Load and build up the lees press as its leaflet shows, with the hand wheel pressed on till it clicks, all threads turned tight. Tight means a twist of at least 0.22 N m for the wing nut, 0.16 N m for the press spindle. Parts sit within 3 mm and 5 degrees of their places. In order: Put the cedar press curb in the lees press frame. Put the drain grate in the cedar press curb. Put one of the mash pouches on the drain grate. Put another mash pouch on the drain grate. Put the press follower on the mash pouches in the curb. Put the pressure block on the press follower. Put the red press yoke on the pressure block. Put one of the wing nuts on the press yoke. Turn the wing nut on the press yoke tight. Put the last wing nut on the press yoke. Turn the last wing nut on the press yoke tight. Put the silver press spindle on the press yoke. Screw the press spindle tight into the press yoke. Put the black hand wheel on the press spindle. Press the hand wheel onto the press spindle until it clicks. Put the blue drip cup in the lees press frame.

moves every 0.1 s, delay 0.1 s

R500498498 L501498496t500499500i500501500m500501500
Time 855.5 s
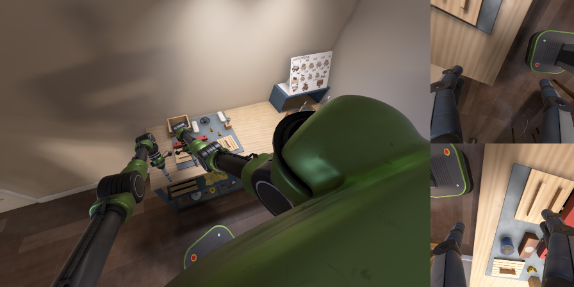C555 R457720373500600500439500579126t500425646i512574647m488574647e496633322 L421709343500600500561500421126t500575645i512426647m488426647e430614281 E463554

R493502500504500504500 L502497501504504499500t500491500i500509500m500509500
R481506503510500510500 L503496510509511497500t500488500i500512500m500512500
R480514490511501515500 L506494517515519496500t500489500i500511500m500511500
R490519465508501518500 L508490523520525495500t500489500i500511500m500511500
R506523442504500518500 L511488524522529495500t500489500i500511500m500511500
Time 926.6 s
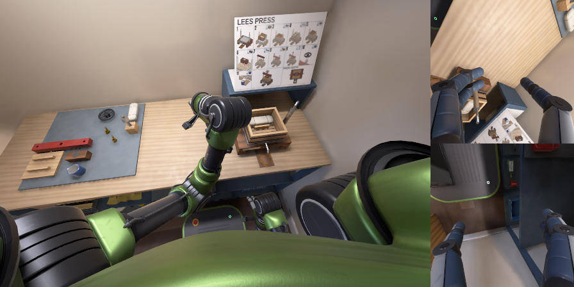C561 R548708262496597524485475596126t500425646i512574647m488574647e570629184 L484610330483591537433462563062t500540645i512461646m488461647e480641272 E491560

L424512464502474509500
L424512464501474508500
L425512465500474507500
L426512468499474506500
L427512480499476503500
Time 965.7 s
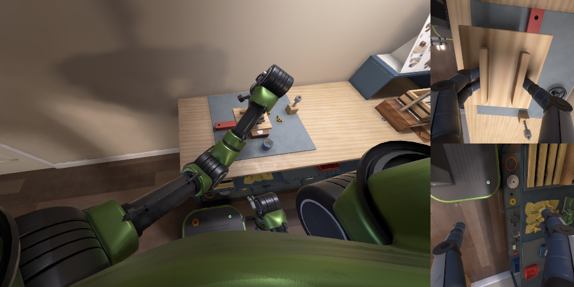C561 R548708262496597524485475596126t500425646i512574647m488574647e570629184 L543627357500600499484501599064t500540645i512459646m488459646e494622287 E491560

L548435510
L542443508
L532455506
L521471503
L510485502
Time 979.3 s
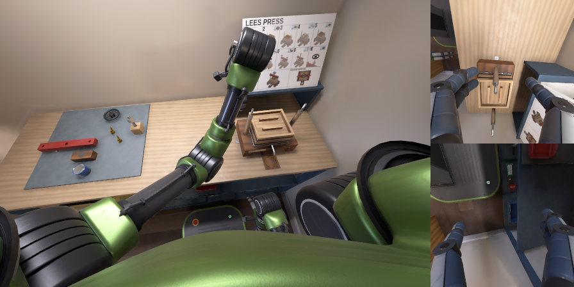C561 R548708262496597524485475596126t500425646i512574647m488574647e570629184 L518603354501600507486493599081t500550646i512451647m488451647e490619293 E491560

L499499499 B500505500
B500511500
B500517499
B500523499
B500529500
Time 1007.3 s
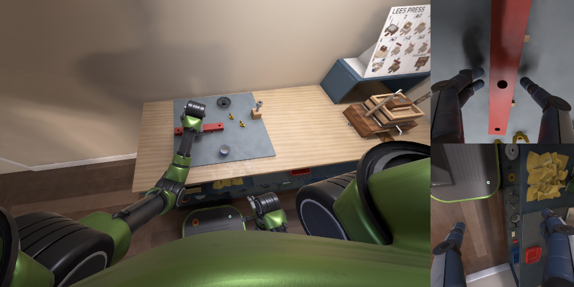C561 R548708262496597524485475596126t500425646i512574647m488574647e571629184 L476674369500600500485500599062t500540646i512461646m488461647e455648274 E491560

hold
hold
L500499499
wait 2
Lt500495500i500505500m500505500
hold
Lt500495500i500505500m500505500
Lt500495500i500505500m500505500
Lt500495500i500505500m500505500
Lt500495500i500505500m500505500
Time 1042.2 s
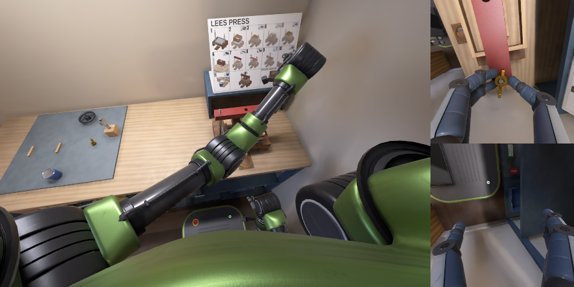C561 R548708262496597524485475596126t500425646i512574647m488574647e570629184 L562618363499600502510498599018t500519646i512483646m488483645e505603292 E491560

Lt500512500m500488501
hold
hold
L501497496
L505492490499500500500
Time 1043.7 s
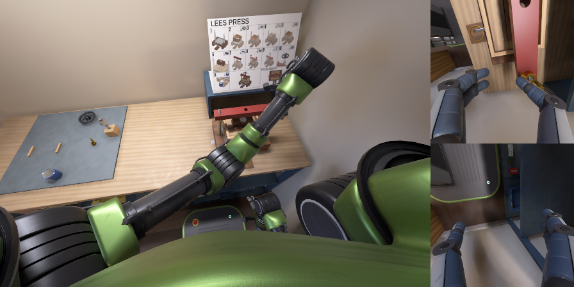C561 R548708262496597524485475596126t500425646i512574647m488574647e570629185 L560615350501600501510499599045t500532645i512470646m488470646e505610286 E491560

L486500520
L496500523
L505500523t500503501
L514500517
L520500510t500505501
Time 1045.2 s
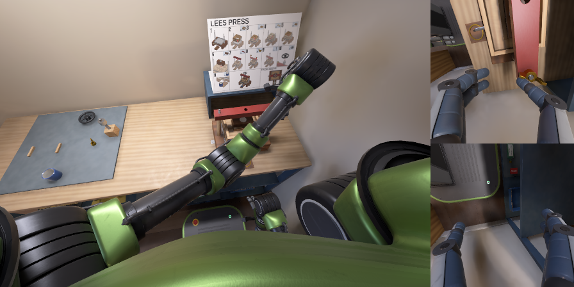C561 R548708262496597524485475596126t500425646i512574647m488574647e570629185 L560615350501600501510499599046t500533646i512470646m488470646e505609286 E491560

L483499518
L492500522
L502500523t500502500
L511500520t500504500
L518500512t500505501
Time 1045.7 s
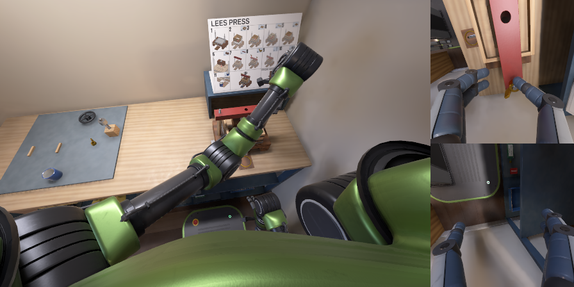C561 R548708262496597524485475596126t500425646i512574647m488574647e571629185 L557615358500600500510500599040t500527645i512470646m488470646e503608290 E491560

L521500504
L522499494t500504501
L518499485
L511499479
L502499476
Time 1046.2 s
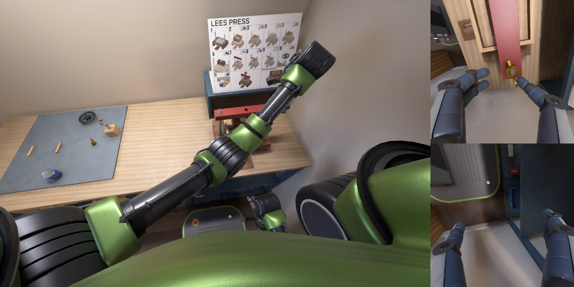C561 R548708262496597524485475596126t500425646i512574647m488574647e570629184 L565616358500600500510500600047t500534646i512470646m488470646e507602290 E491560

L493500477t500498500
L485500481
L479500488t500495499
L475500497t500494499
L476500507
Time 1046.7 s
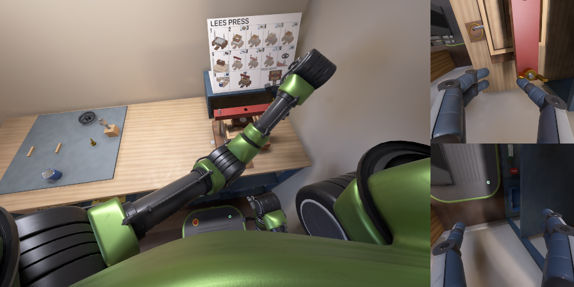C561 R548708262496597524485475596126t500425646i512574647m488574647e570629184 L561616350501600501510499599046t500533646i512470646m488470646e505609286 E491560

L481499515
L489500521t500499500
L498500523
L507500522t500503500
L515500516t500504501
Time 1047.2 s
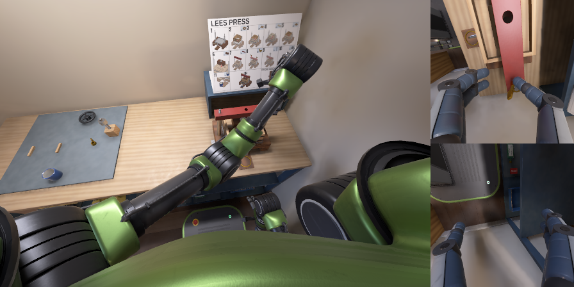C561 R548708262496597524485475596126t500425646i512574647m488574647e571629185 L556616357500600500510500599040t500527645i512470646m488470646e503609290 E491560

L521500507t500505501
L522499497t500504501
L520499488t500504500
L514499481t500502500
L505499477
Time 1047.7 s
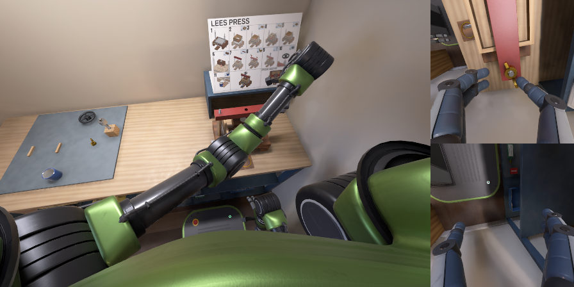C561 R548708262496597524485475596126t500425646i512574647m488574647e570629184 L565616358500600500510500600047t500534646i512470646m488470646e507602290 E491560

L496499476t500498500
L487500479t500497500
L481499485t500495499
L477500494
L475500504
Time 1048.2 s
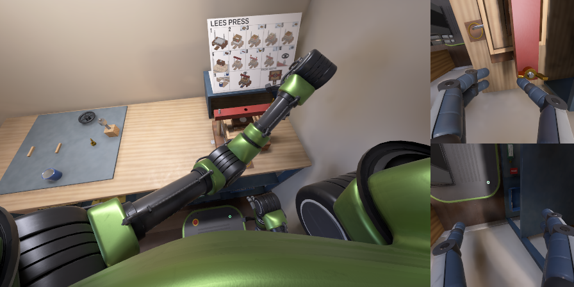C561 R548708262496597524485475596126t500425646i512574647m488574647e570629184 L562616350501600501510499599046t500533646i512470646m488470646e506609286 E491560

L479500513t500497500
L485500519
L495500522
L504500522
L513500518t500503501
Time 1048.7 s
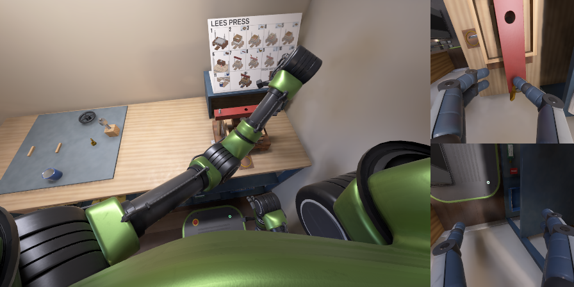C561 R548708262496597524485475596126t500425646i512574647m488574647e571629185 L556616357500600500510500599040t500527645i512470646m488470646e503610289 E491560

L519500511t500504501
L522499501t500504501
L521499492t500504500
L516499486t500503500
L509499484
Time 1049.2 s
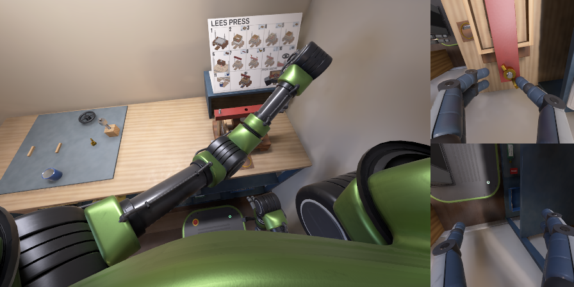C561 R548708262496597524485475596126t500425646i512574647m488574647e570629184 L564616359500600500510500600046t500533646i512470646m488470646e506602291 E491560

L504499486
L501499489t500498500
Lt500497500
Lt500496499
Lt500495499
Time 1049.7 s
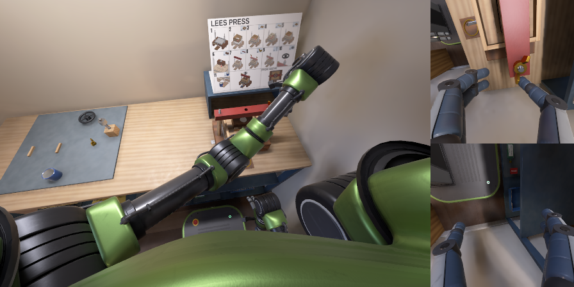C561 R548708262496597524485475596126t500425646i512574647m488574647e570629184 L566616355500600501510499600048t500535646i512470646m488470646e508604288 E491560

Lt500494499
Lt500494499
L499499496t500493499
L499499494t500493499
L498498493t500493499
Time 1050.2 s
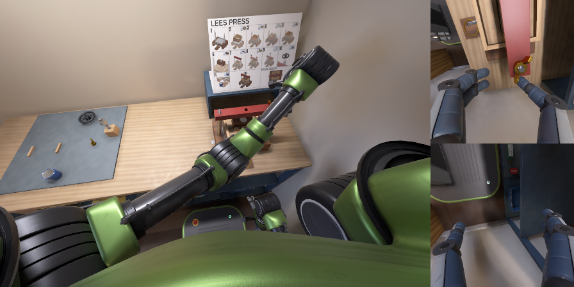C561 R548708262496597524485475596126t500425646i512574647m488574647e570629184 L566616354500600500510500599046t500533646i512470646m488470646e507604288 E491560

L497498493499500501500
L497498493t500494499
L497499493
L496499492
L495499492t500493499
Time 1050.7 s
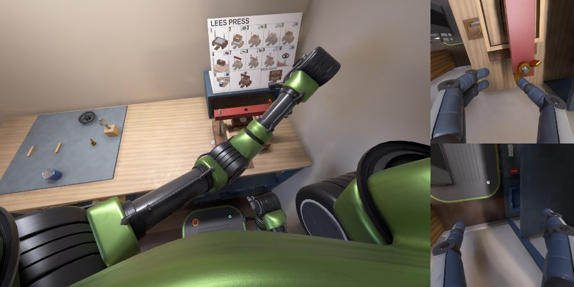C561 R548708261496597524485475596126t500425646i512574647m488574647e570629184 L565616352500600500510500599046t500533646i512470646m488470646e507605287 E491560

L494499492500500500500
L494499493t500491499
L493499493t500490498
L492499493t500488498
L491499493t500487498
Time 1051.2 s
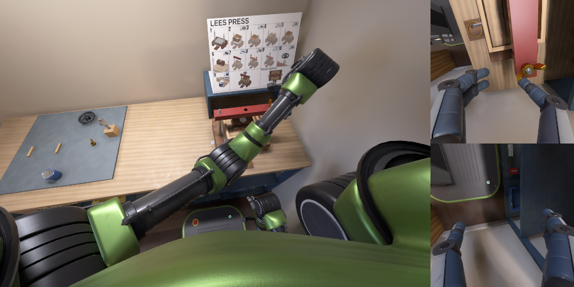C561 R548708261496597524485475596126t500425646i512574647m488574647e570629184 L564616351500600500511500599049t500536646i512470646m488470646e506607286 E491560

L491500494t500485497
L498498498500500500500t500484497
Lt500483497
Lt500483496
Lt500484496
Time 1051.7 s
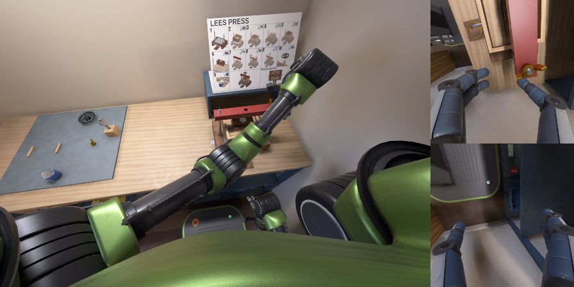C561 R548708261496597524485475596126t500425646i512574647m488574647e571629184 L564616351501600500512500599047t500534646i512470646m488470646e506608286 E491560

Lt500483496
L497498496
L497498497
L500498501500498500500
L501495504500496501500t500484496
L499482504t500486497
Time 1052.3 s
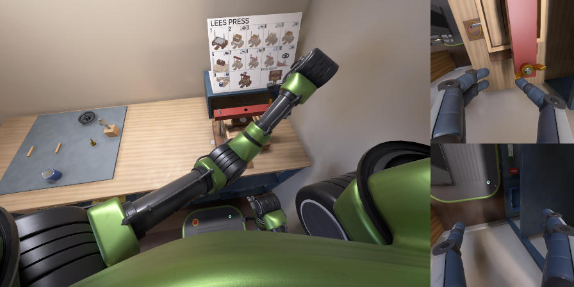C561 R548708261496597524485475596126t500425646i512574647m488574647e570629184 L565616351501600500512500599043t500530645i512470646m488470646e506607286 E491560

L490468501500496501500t500491498
L470460499500492500500t500495499
L449464498500486500500t500506501
L432477498500482500500t500512502
L423490497501480500500t500511502
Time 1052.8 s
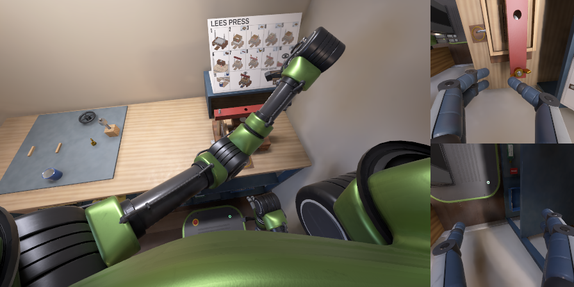C561 R548708262496597524485475596126t500425646i512574647m488574647e570629185 L557604353500600500501500600032t500519643i512470646m488470646e506603290 E491560

L419498496506481499500t500507501
L418499495511482498500t500504501
L417500494513483499500
L417500494513483500500
L417500494512482502500
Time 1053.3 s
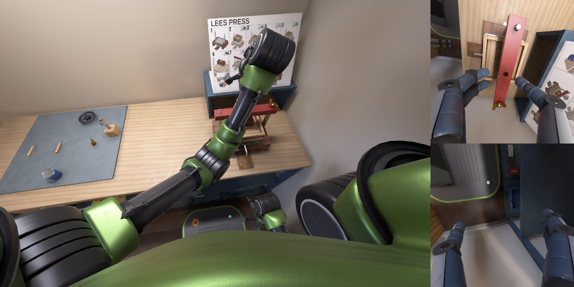C561 R548708262496597524485475596126t500425646i512574647m488574647e570629184 L523602351502599512473489596044t500531645i512470646m488470646e493619290 E491560

L418500495511481503500
L418502495508480503500
L418504495506479503500
L418506496504479503500
L419509496503479503500
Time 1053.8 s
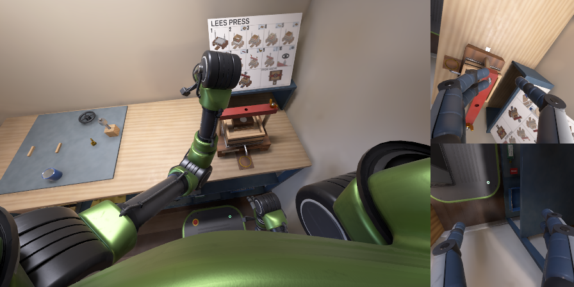C561 R548708262496597524485475596126t500425646i512574647m488574647e570629184 L487602350495596526448475581044t500531645i512470646m488470646e479631289 E491560

L419511496502479502500
L419514496501479502500
L419515496499479501500
L420517497499479499500
L421517497498479498500
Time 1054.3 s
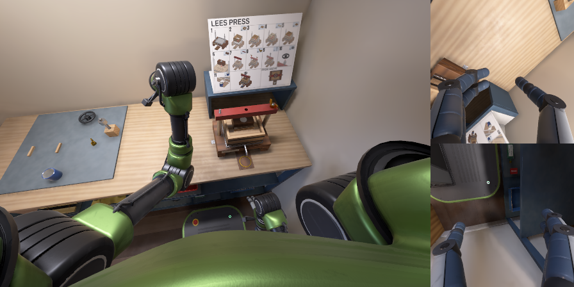C561 R548708262496597524485475596126t500425646i512574647m488574647e570629184 L451608348484595525426472560044t500531645i512470646m488470646e462638289 E491560

L421517497498479497500
L421516496498479497500
L421516496498478496500
L421517496498478496500
L421517496498478495500
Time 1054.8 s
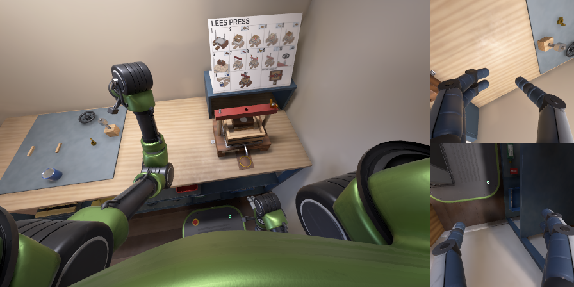C561 R548708262496597524485475596126t500425646i512574647m488574647e571629184 L416615347482597517409478534044t500531645i512470646m488470646e442640289 E491560

L421517496498478494500
L421516497497478493500
L421516497497477493500
L421516497497476493500
L421516497497476492500
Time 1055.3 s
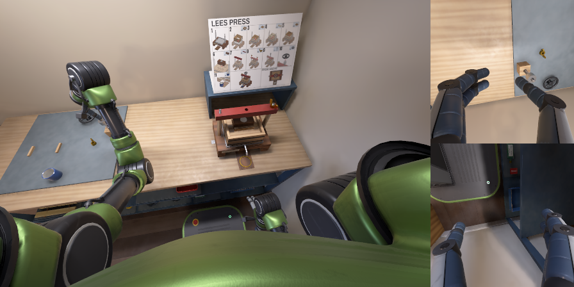C561 R549708262496597524485475596126t500425646i512574647m488574647e571629184 L380623345489599507401489501044t500531645i512470646m488470646e423636289 E491560

L421516496497475492500
L421516496498475493500
L423517496499477496500
L430523497500480498500
L442532498500484500500
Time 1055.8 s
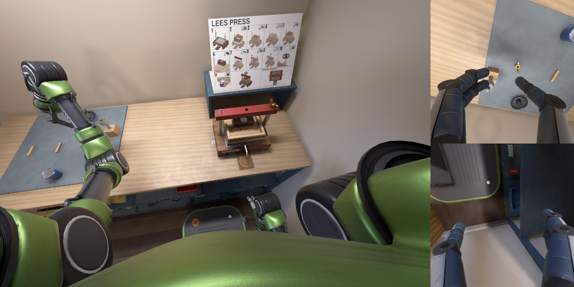C561 R549708262496597524485475596126t500425646i512574647m488574647e571629184 L345631343500600500407500464044t500531645i512470646m488470646e402625291 E491560

L461542499501489501500
L478548500501494501500
L491552500
L499551500
L502544500
